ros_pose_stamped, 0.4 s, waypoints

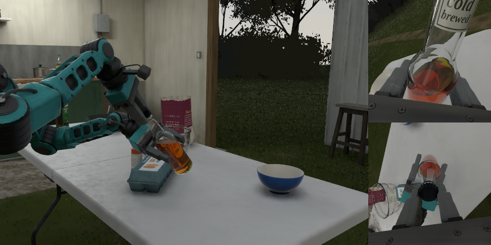R 494 221 279, 39 51 -77, 0 -83 -56, 29. L 567 279 177, 88 -40 -27, -47 -61 -64, 64. Camera 713 -702 434, -12 98 -18, 99 12 1
right_pose: {position: {x: 0.4940, y: 0.2207, z: 0.2789}, orientation: {x: -0.938, y: 0.056, z: -0.189, w: 0.285}}
right_gripper: {position: 0.0294}
left_pose: {position: {x: 0.5668, y: 0.2790, z: 0.1768}, orientation: {x: -0.667, y: 0.433, z: -0.599, w: 0.092}}
left_gripper: {position: 0.0639}

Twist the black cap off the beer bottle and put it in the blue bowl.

right_pose: {position: {x: 0.4948, y: 0.2151, z: 0.2775}, orientation: {x: -0.889, y: -0.304, z: -0.284, w: 0.192}}
right_gripper: {position: 0.0000}
left_pose: {position: {x: 0.5661, y: 0.2786, z: 0.1777}, orientation: {x: -0.665, y: 0.441, z: -0.596, w: 0.089}}
left_gripper: {position: 0.0542}
